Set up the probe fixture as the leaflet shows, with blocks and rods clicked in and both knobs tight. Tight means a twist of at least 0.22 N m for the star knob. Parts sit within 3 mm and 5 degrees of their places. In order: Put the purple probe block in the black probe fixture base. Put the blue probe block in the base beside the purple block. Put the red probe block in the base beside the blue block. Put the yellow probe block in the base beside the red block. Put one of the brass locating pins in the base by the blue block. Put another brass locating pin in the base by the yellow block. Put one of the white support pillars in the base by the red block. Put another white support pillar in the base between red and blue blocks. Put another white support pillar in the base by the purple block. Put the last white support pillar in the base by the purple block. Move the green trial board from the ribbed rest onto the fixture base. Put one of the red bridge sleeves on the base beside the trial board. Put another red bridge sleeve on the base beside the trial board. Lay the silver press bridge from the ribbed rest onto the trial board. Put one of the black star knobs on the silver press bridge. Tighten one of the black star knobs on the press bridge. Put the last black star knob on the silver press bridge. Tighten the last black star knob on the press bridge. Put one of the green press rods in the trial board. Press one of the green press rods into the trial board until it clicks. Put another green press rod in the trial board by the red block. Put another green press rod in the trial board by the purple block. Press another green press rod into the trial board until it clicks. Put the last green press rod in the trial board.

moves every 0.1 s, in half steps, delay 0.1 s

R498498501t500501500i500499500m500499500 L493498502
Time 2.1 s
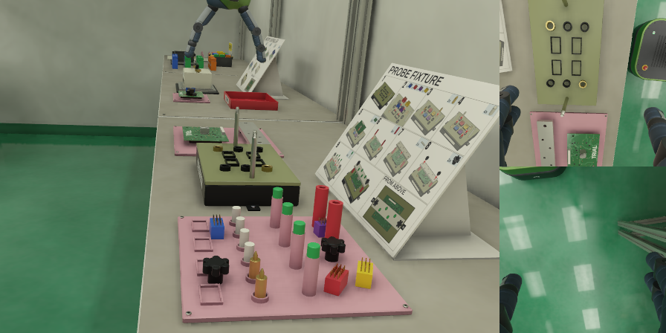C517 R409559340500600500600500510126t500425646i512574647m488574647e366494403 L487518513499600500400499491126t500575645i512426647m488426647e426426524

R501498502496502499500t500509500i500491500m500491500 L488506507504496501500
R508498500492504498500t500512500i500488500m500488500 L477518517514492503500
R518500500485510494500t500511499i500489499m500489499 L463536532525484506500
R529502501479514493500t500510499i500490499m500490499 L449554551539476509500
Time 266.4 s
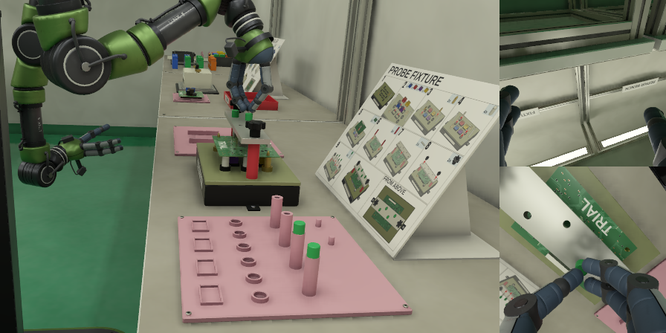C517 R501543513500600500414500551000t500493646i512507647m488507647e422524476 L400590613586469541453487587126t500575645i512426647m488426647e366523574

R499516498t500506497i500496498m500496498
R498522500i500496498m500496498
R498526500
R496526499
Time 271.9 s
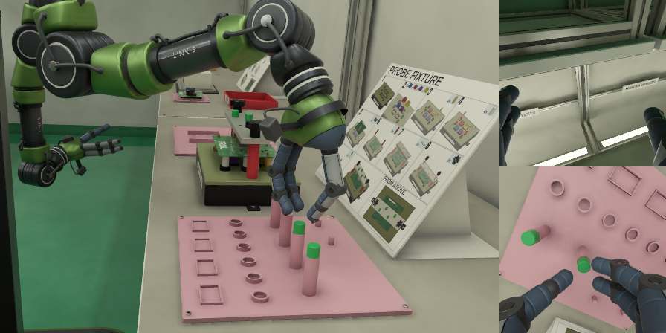C517 R520562409498600503430497571019t500481645i512518646m488517647e431522454 L400590612586469541453486587126t500575645i512426647m488426647e366523574

R498526500
R498516501
hold
hold
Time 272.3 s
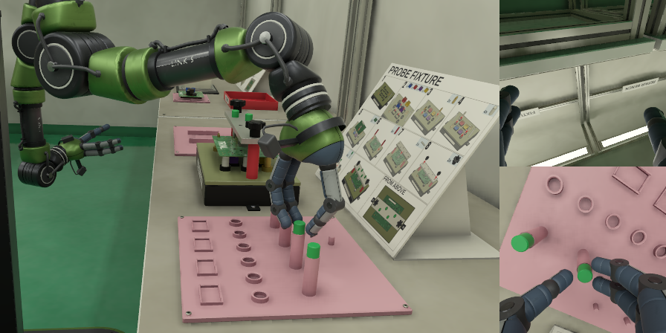C517 R520565409499600503430497571019t500481645i512518646m488517647e430522454 L400590612586469541453486587126t500575645i512426647m488426647e366523574

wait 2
Rt500505500i500495500m500495500
hold
Ri500495500m500494500
Rt500505500i500495500m500494500
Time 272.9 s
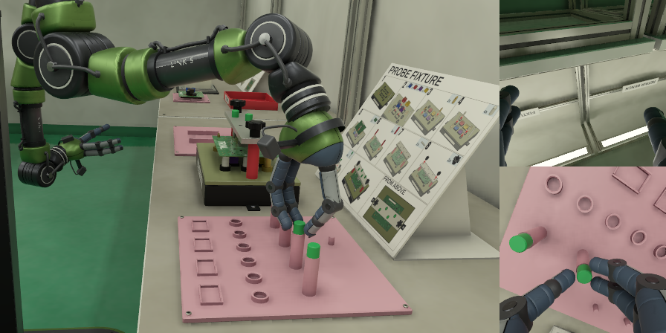C517 R520565409499600503430497571010t500485645i512513647m488513647e430522454 L400590612586469541453486587126t500575645i512426647m488426647e366523574

Rt500505500i500495500m500494500
Rt500499500i500499500m500497500
Rt500503498i500497498m500497498
Rt500506497i500496498m500496497
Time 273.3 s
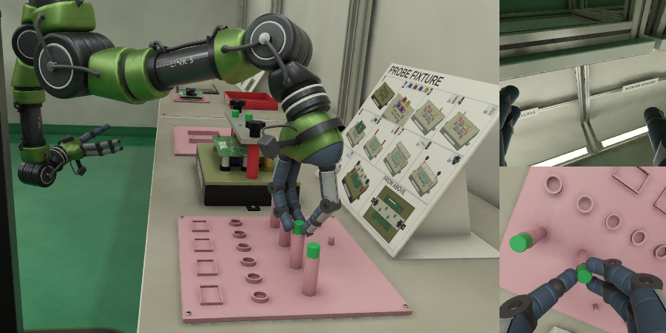C517 R520565409499600503430497571008t500486646i512512647m488510648e430522454 L400590612586469541453486587126t500575645i512426647m488426647e366523574

R500488500m500497498
R500470500m500496499
R500448500m500496499
R498432501
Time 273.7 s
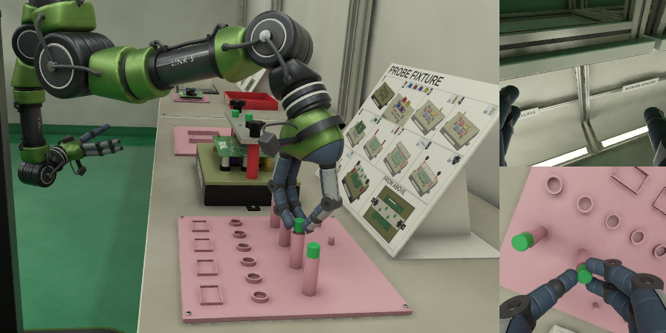C517 R520561409499600503430497572006t500487645i512511646m488510647e431522454 L400590612586469541453486587126t500575645i512426647m488426647e366523574

R496430507
R494436517
R488444540500498500500
R481450570500496500500
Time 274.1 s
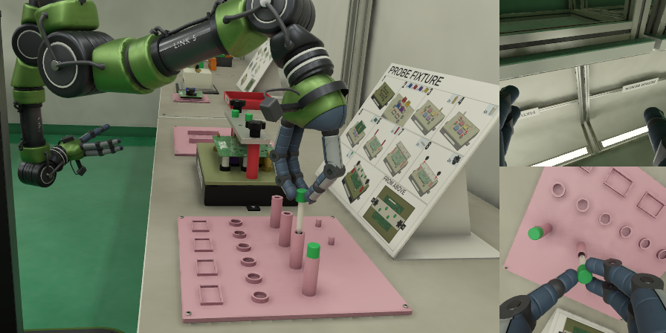C517 R520552411499600502430497571006t500487645i512511646m488510647e432522454 L400590612586469541453486587126t500575645i512426647m488426647e366523574

R475450595500494500500
R471448614500492502500
R469446622500490502500
R468446624500490500500
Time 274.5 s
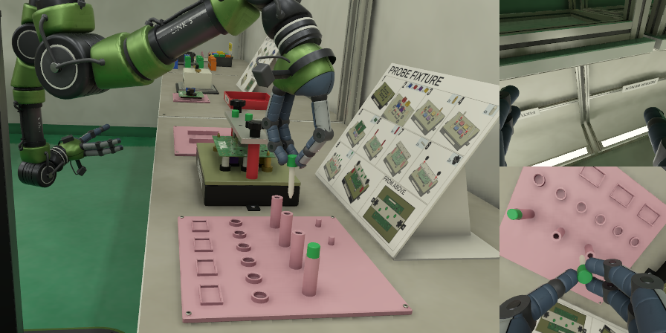C517 R516543427499600502427498569006t500487645i512511646m488510647e428523460 L400590612586469541453486587126t500575645i512426647m488426647e366523574

R468446624500488500500
R468446626502488500500
R468446626501488502500
R470446626501488502500
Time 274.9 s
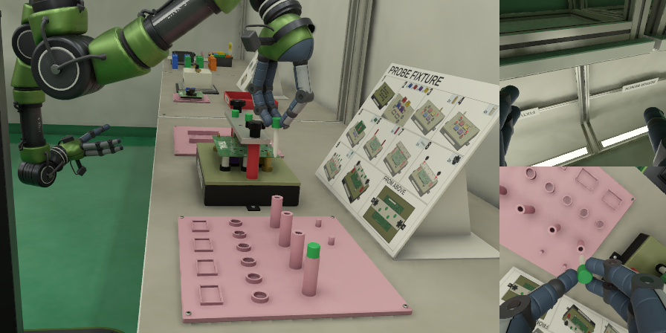C517 R510534448499600501423499564006t500487645i512511647m488510647e425524464 L400590612586469541453486587126t500575645i512426647m488426647e366523574

R470450626501488502500
R469458628502488500500
R467476630502488500500
R466496632502488500500
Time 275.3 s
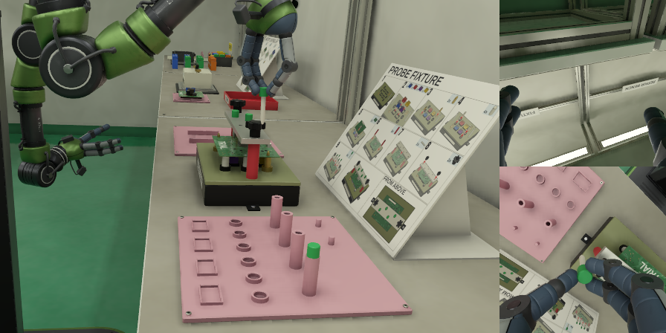C517 R505526469499600501419498558006t500487645i512511647m488510647e425524469 L400590613586469541453486587126t500575645i512426647m488426647e366523574

R467518628501488502500
R469532620501490502500
R473538603
R479532577500496500500
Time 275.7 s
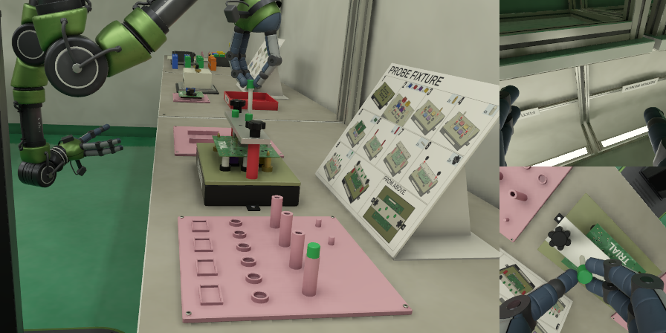C517 R500529491498600501415498553006t500487645i512511647m488510647e423524473 L400590613586469541453487587126t500575645i512426647m488426647e366523574

R486522550
hold
R496504509
hold
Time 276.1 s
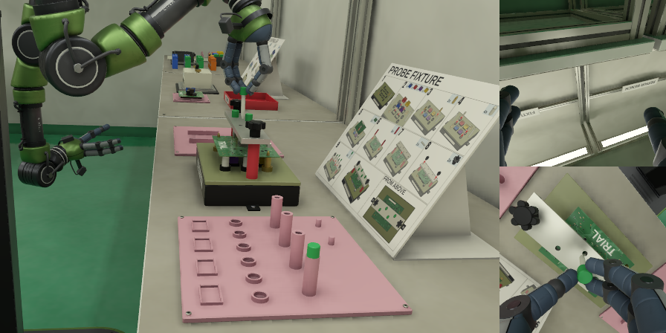C517 R498533499498600500414498552006t500487645i512511647m488510647e421525474 L400590613586469541453487587126t500575645i512426647m488426647e366523574

R498500500502500500500
hold
hold
R498504500502500500500
